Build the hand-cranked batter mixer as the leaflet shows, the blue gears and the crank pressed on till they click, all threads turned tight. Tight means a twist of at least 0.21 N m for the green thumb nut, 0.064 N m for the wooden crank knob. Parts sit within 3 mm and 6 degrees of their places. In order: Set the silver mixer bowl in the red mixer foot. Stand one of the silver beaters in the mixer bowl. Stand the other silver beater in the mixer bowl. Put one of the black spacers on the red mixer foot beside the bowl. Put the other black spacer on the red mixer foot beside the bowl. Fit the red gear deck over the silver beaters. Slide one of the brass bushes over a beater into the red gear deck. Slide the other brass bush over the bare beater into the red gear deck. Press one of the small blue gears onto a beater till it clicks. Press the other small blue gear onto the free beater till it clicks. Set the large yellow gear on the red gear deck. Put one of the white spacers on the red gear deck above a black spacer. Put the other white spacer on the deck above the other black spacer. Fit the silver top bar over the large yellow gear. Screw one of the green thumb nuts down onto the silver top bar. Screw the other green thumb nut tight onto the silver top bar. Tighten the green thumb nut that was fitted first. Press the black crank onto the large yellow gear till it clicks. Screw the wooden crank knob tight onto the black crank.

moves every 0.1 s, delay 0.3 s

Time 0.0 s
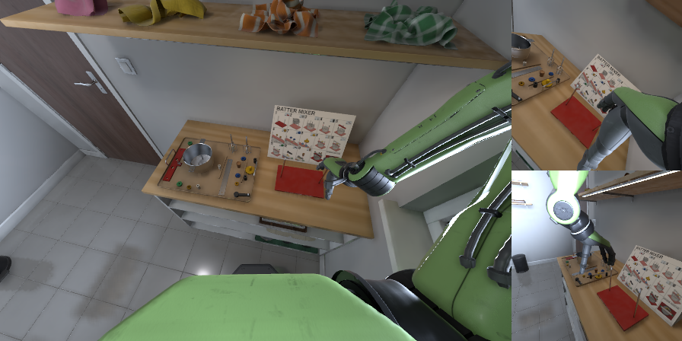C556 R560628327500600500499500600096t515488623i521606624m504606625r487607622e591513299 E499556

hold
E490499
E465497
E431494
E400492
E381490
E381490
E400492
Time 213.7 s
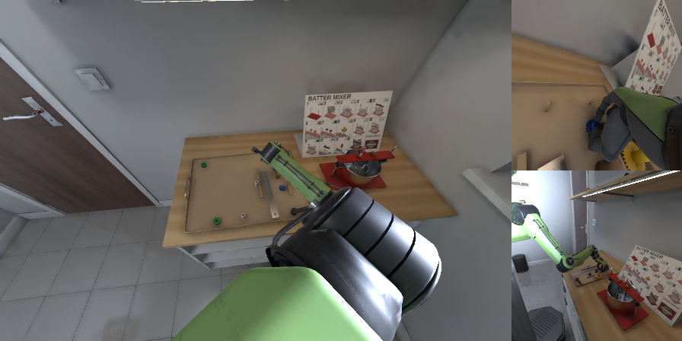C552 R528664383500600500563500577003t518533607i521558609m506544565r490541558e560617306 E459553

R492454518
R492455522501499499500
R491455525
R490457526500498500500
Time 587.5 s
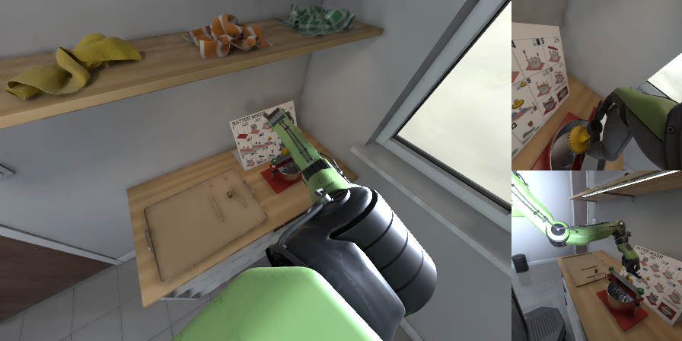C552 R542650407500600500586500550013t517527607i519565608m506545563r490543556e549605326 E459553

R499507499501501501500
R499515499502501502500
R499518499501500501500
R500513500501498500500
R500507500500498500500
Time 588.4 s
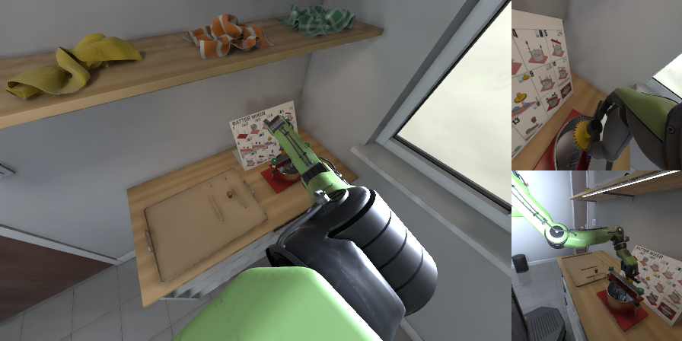C552 R542656407498600502586501551013t517527607i519565608m506545563r490543556e549607324 E459553

R499502499
R499501500500499500500
R499500500
hold
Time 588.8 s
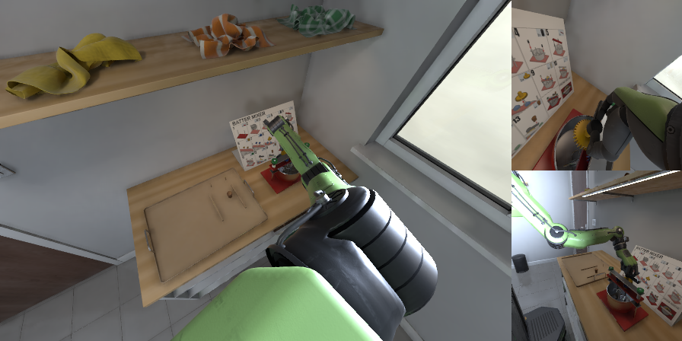C552 R541657407498600502585500553013t517527607i519565608m506545563r490543556e549607324 E459553

Rt502510495i501490495
Rt500503499i500496499
Rt500499500i500501500
Rt499497500i500502500
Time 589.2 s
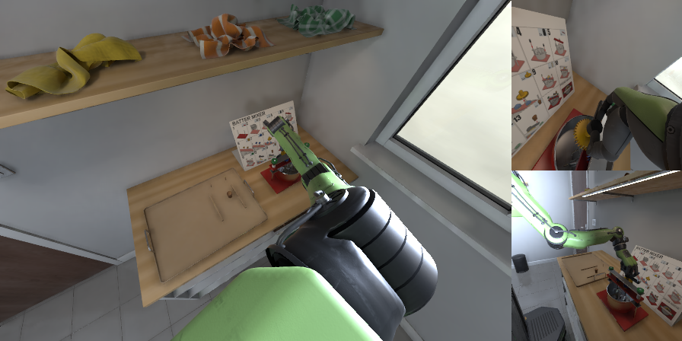C552 R541657407498600502585500553013t517527607i519565608m506545563r490543556e549607324 E459553

Rt499496501i500504500
Rt499495500i500505500
Ri499505499m500499505r500498504
Rt500499499m500500506r500497506
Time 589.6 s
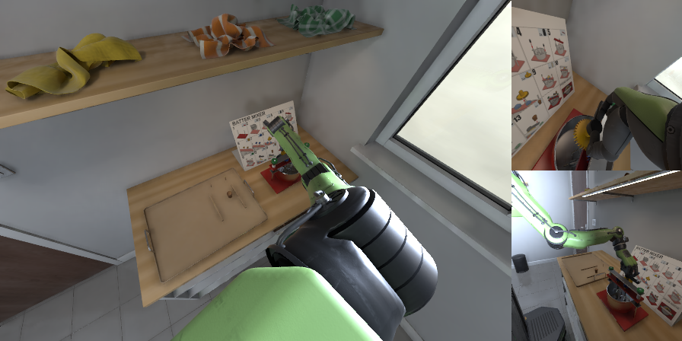C552 R541657407498600502585500553014t517526607i518566608m506545563r490543556e549607324 E459553

Rm500500506r500497507
Rm500500505r500499506
Rm500499504
Rm500499504
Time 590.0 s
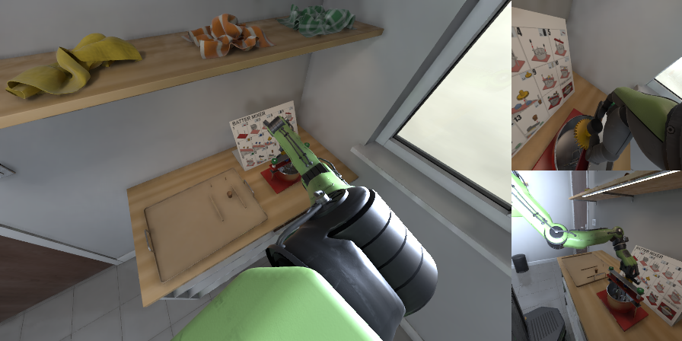C552 R541657407498600502585500553021t516522607i517571608m506545567r490541559e549607324 E459553

Rr500500501
hold
hold
hold
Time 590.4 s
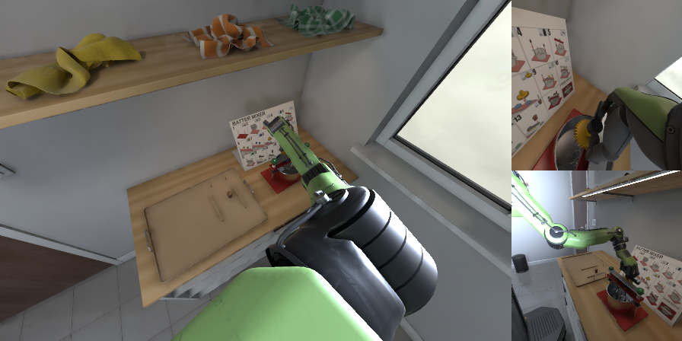C552 R541657407498600502585500553020t516522607i517572607m506544573r490540565e549607324 E459553

R500500499
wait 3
R500496500499498499500
R500493501498497498500t501504499i500496500
R500493501t501505499i500495500
R500497500
Ri500495500
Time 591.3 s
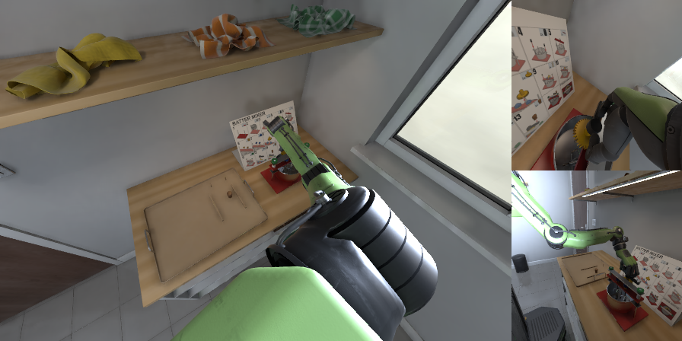C552 R541656407499600501584500555020t516522607i517572607m506544574r490540566e549607323 E459553

Ri500495500
Rt500501500i501495500
Rt500503500i501495500
Rt500504500i501495500
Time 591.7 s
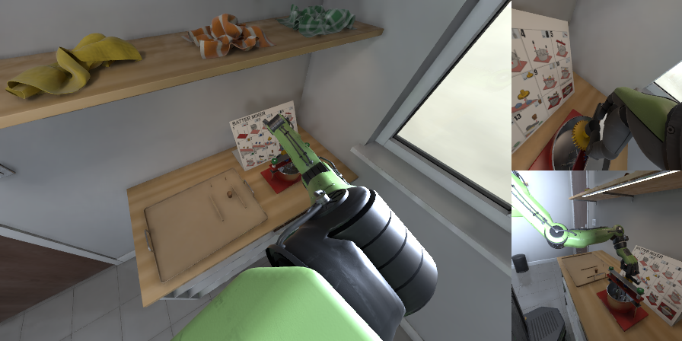C552 R541655407500600500583500556012t517527606i517566608m506544574r490540566e549607324 E459553

Ri500495500
Rt500503500i500495500
Rt500503500i500495500
Rt500503500i501495500
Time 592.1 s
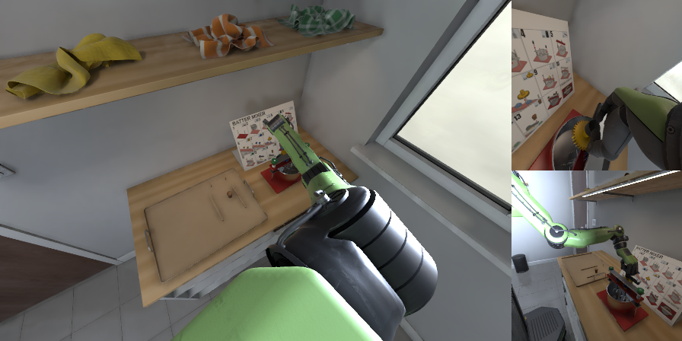C552 R541655407500600500583500556006t517530606i519560608m506544574r490540566e549607324 E459553

Rt500504501i501495500
hold
Rt500504500
Rt500504500
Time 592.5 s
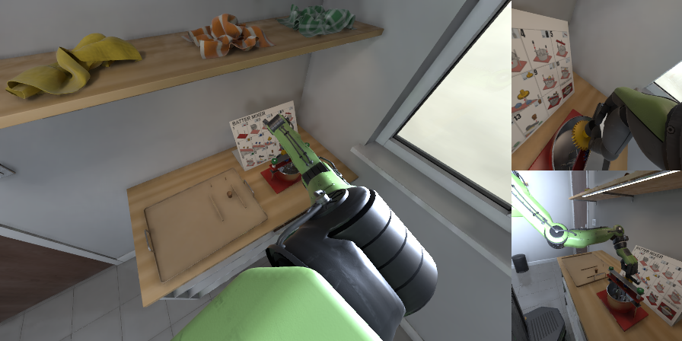C552 R541655407500600500583500556000t517534606i519554608m506544574r490540566e549607324 E459553

hold
Rt500505500
Rt500502498i500497498
Rt502510493i502490493m500500498r500501498
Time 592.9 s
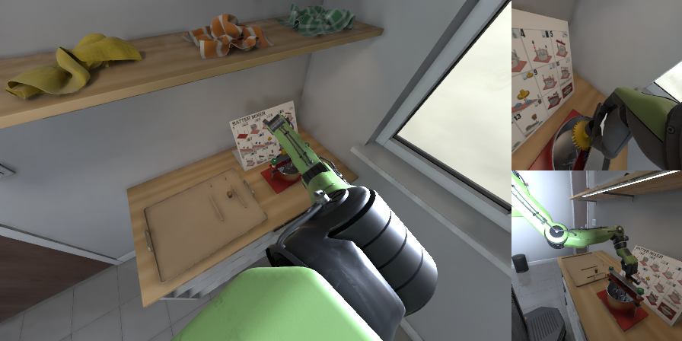C552 R541655407500600500583500556000t517538607i519552608m506544574r490540566e549607324 E459553

Rt501506496i501493496m500500497r500500497
Rt500502499i500498499m500500497r500500497
R500504500t500501499m500500497r500500497e500505500
R500511500i500499499m500500497r500500497e500511500
R500515500m500500497r500501498e500515500
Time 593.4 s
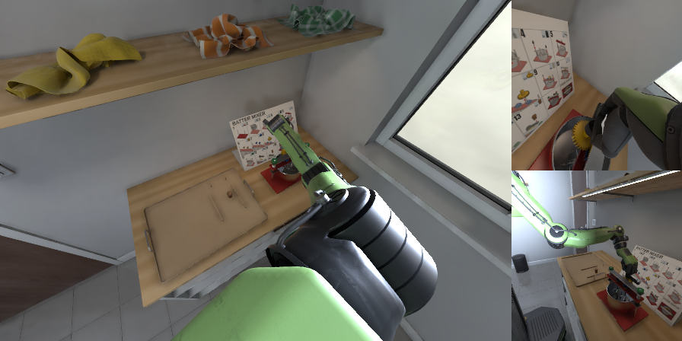C552 R541655407500600500583500556000t517540606i519550607m506544572r490540563e549607324 E459553

R500513499t501506497i501495497e500512500
Rt503515491i503487492
R501512500t504523484i505480485m500500498r500501499
Rt504524483i505479484m500500497r500501498
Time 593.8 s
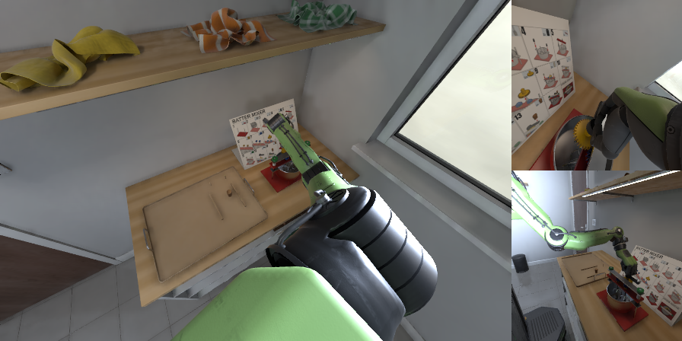C552 R541653409500600501583499556000t517539605i520551606m506544568r490541560e550606326 E459553

Rt504524484r500501497
Rm500501497
R501513499r500501498
R501516499e499507499
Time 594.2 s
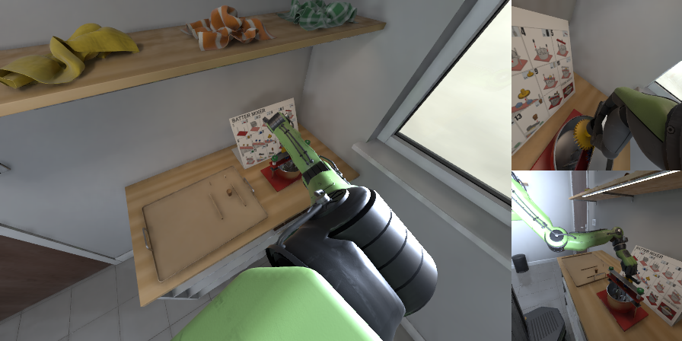C552 R541652409500600502583499555000t517540604i520550606m506544566r490542559e550606326 E459553

R501520499e498510499
R501521499r500500499e498510498
hold
Rm500500499
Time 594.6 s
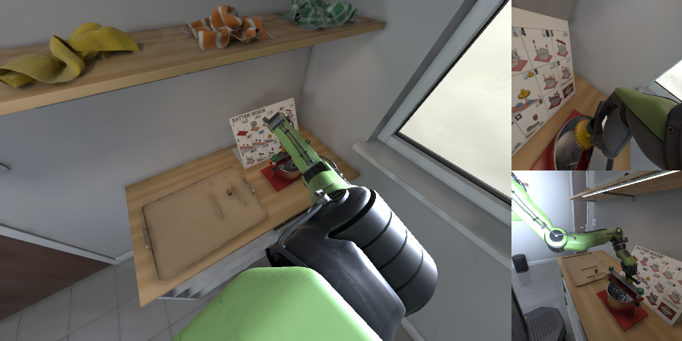C552 R541651409500600502583499555000t517541605i520551606m506545563r490543556e550605326 E459553

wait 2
R501519499
R501514499e498498497
R501505499e498490497
R501497500e498483498
